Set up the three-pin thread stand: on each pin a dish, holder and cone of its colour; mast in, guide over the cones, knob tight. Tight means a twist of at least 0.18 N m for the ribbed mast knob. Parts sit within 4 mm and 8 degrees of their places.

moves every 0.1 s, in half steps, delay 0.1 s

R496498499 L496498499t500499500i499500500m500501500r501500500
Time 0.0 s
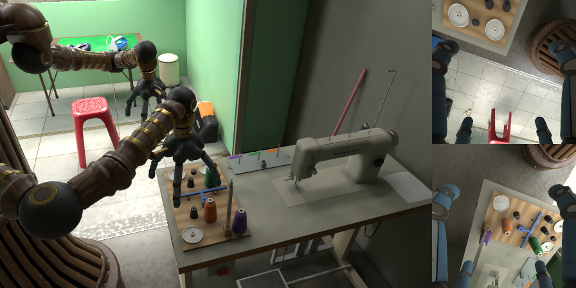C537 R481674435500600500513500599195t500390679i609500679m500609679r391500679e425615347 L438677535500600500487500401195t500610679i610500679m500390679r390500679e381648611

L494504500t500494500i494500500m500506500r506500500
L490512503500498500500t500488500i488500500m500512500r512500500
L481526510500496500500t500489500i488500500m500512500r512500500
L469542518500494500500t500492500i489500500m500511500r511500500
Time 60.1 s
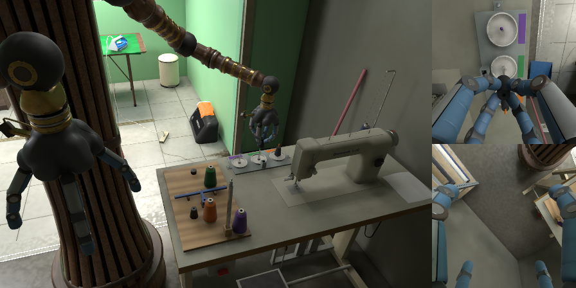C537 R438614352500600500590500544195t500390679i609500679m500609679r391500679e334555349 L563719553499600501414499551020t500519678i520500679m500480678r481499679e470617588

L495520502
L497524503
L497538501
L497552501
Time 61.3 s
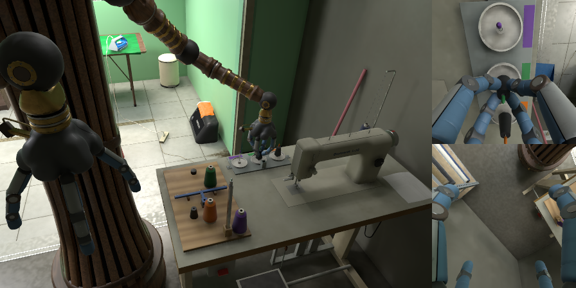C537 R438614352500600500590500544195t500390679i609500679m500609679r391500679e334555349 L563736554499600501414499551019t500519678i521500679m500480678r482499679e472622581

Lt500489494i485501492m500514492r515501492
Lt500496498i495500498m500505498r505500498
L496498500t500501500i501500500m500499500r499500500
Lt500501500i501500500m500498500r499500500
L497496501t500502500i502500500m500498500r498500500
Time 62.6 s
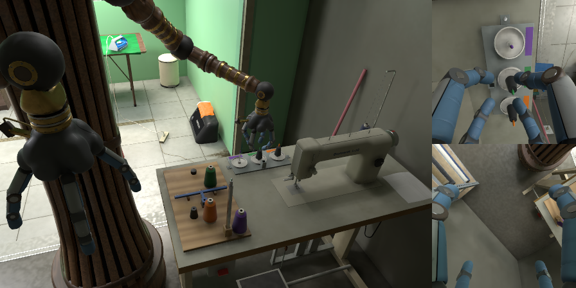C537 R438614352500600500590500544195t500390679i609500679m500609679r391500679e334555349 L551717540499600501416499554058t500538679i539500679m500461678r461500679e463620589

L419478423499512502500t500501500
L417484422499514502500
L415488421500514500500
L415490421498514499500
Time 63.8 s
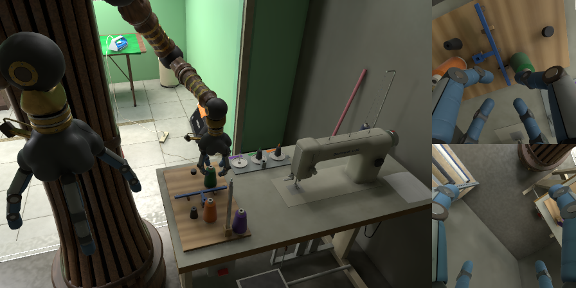C537 R438614352500600500590500544195t500390679i609500679m500609679r391500679e334555349 L502713488500600501436500577059t500539679i539500679m500460678r461500679e456631580

L438508407499510502500
L444514407498510499500
L452530414498508499500
L464542428
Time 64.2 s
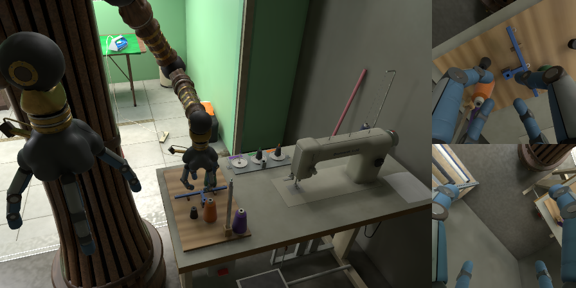C537 R438614352500600500590500544195t500390679i609500679m500609679r391500679e335555349 L489715468500600500442500582059t500539679i539500679m500460678r461500679e458640565

L481540456500502500500e501524453
L491532484e504510478
L498518499
hold
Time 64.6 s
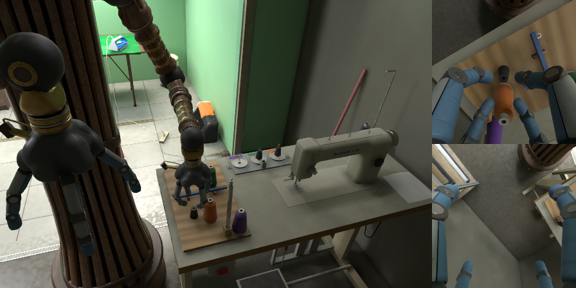C537 R438614352500600500590500544195t500390679i609500679m500609679r391500679e334555349 L486724459500600501444499583059t500539679i539500679m500460678r461500679e458643559

hold
hold
L497510501t500498500i497500500m500502500r503500500
L497524501t500496500i495500500m500504500r505500500
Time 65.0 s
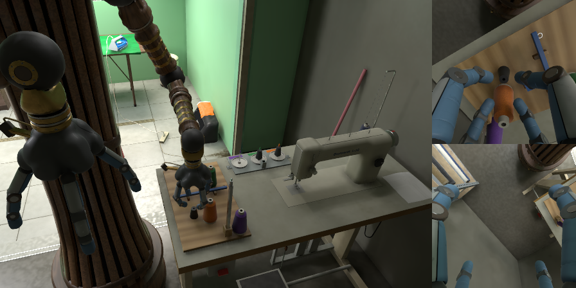C537 R438614352500600500590500544195t500390679i609500679m500609679r391500679e334555349 L486724459500600500443500583059t500539679i539500679m500460678r461500679e458643559

L497540501498498499500t500496500i495500500
L497552501t500496500i494500500m500504500r505500500
L497548501t500496500i494500500m500504500r505500500
L497534501t500496500i494500500m500504500r505500500
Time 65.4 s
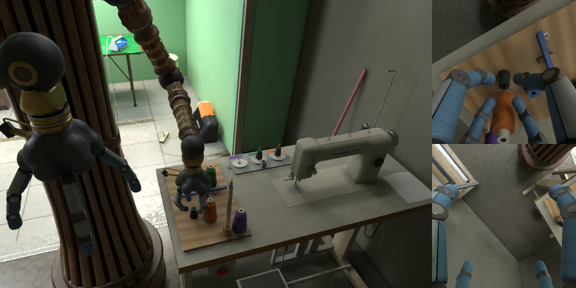C537 R438614352500600500590500544195t500390679i609500679m500609679r391500679e334555349 L486734459500600500443500582050t500534679i533500679m500465678r467500679e456644558

L497522501t500496501i494500500m500504501r505500500
L499514502t500496501i494500500m500504501r505500500e505500493
L497506501t500495500i494500500m500505500r505500500
Lt500494500i494500500m500506500r505500500
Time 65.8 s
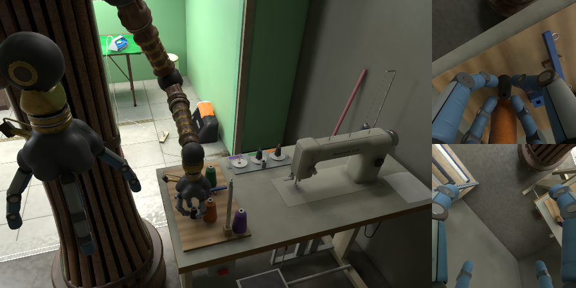C537 R438614352500600500590500544195t500390679i609500679m500609679r391500679e334555349 L486739459500600500443500582038t500528679i525500679m500470679r473500679e457644557

Lt500494500i494500500m500506500r505500500
Lt500494500i494500500m500506500r506500500
Lt500494499i493500499m500506499r506500499
Lt500494499i498500499m500506499r501500499
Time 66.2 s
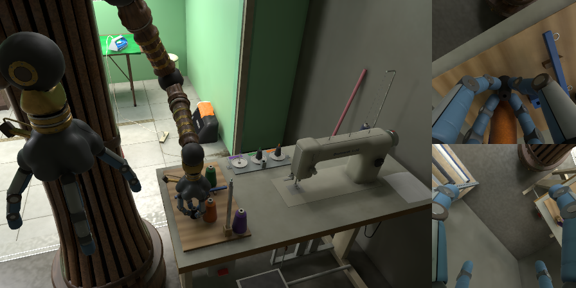C537 R438614352500600500590500544195t500390679i609500679m500609679r391500679e334555349 L486739459500600500443500582024t500521679i520500680m500477679r478500680e456644557

Lt500499500m500506500
Lt500497498i494500497m500503498r506500497
Lt500492495i485500493m500511494r514500494
Lt500486492i479500488m500517489r521500489
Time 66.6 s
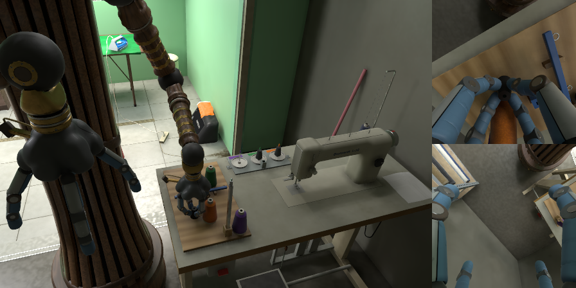C537 R438614352500600500590500544195t500390679i609500679m500609679r391500679e334555349 L486739459500600500443500582021t500520679i519500680m500479679r478500679e456644557

L497496501t500485492i477501487m500520488r522500488
L497488503
L495480507
L485472526
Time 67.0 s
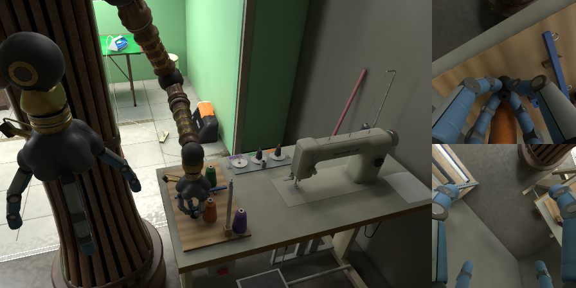C537 R438614352500600500590500544195t500390679i609500679m500609679r391500679e334555349 L486737460500600500443500582019t500519678i518499679m500480678r479500679e457644558

L474464550
L471456574e500460575
L472452592e500448588
L484450601e494440590
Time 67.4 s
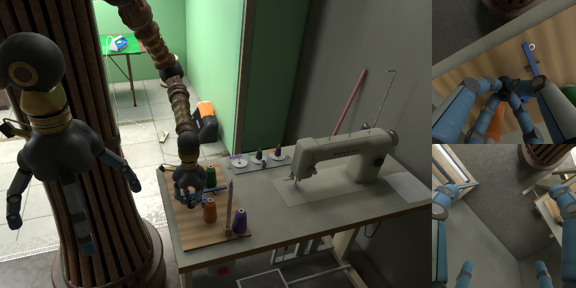C537 R438614352500600500590500544195t500390679i609500679m500609679r391500679e334555349 L480728475501600499443501582019t500519678i518499679m500480678r479500679e456635575

L498450603e491434587
L513452602e492430581
L525454600e492430574
L540458595e469446561
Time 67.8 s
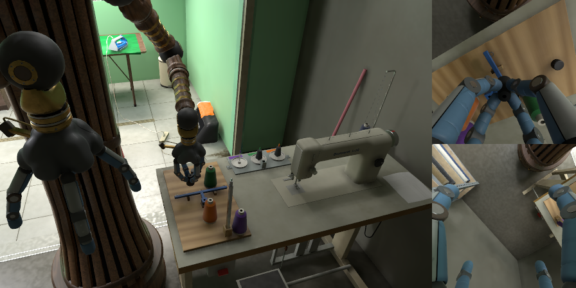C537 R438614352500600500590500544195t500390679i609500679m500609679r391500679e335555349 L482719494501600499443501582019t500519678i518499679m500480678r479500679e453619594

L552464592e432474542
L560470588e413502519
L567476587e415522498
L573482581e446522489
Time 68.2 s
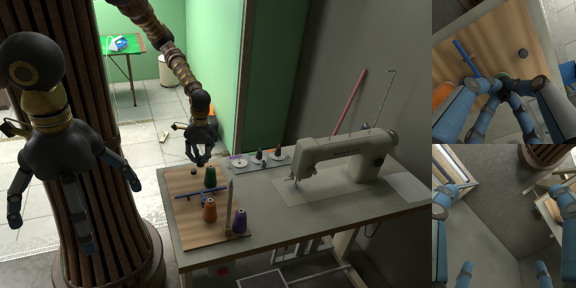C537 R438614352500600500590500544195t500390679i609500679m500609679r391500679e334555349 L494712514500600499443501582019t500519678i518499679m500480678r479500679e436617599

L580490575
L588498571e512508492
L591504568e512520481
L589510563
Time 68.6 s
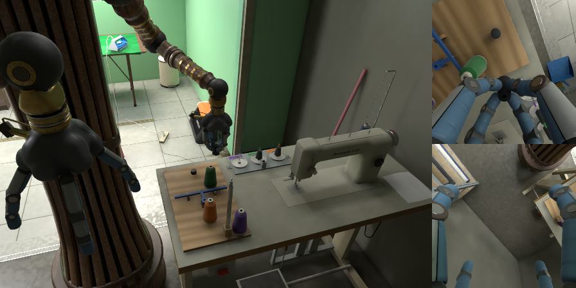C537 R438614352500600500590500544195t500390679i609500679m500609679r391500679e335555349 L512710530499600499443500582019t500519678i518499679m500480678r479500679e436619597

L589514559
L584520553
L573524544
L549522528
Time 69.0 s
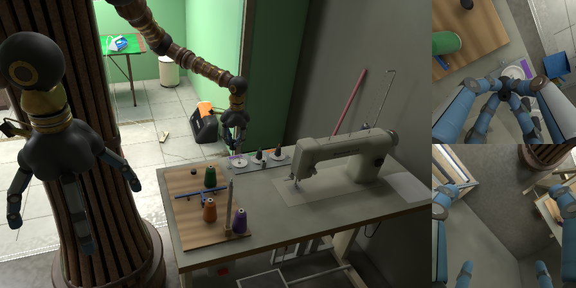C537 R438614352500600500590500544195t500390679i609500679m500609679r391500679e334555349 L534715544499600499443500582019t500519678i518499679m500480678r479500679e446619595

L525516514
L507508505
hold
Li478502488r522501488
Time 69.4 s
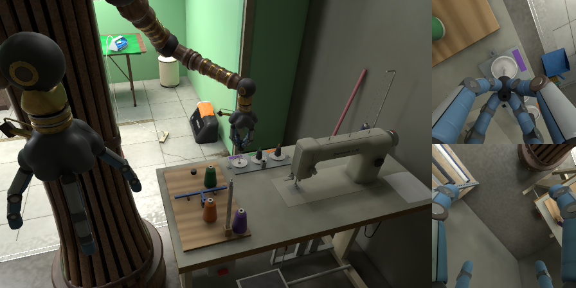C537 R438614352500600500590500544195t500390679i609500679m500609679r391500679e334555349 L537718546500600499443500582019t500519678i518499679m500480678r479500679e448620594

hold
L497500501
L497506501
L497514501
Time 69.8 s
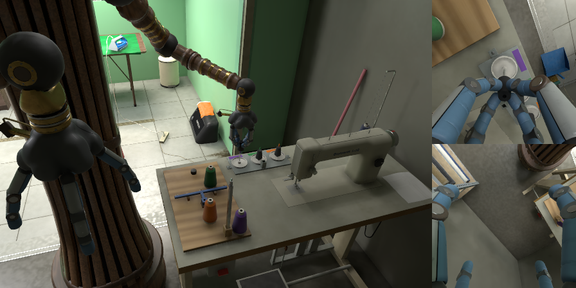C537 R438614352500600500590500544195t500390679i609500679m500609679r391500679e334555349 L537718546500600500443500582019t500519679i518500679m500480678r479500679e448620594

L497520501501500498500
L497524501
L497536501
L497552501
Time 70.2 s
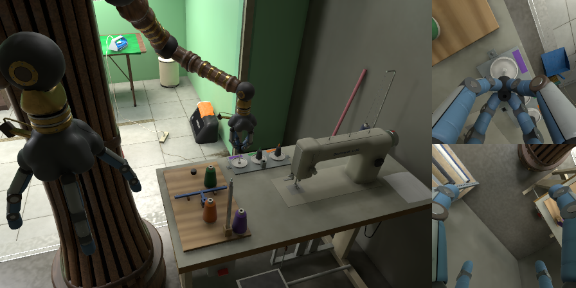C537 R438614352500600500590500544195t500390679i609500679m500609679r391500679e334555349 L537723546501600500443501582019t500519679i518500679m500481678r479500679e448622592

L497558501
L497552501
L497534501
L497518501
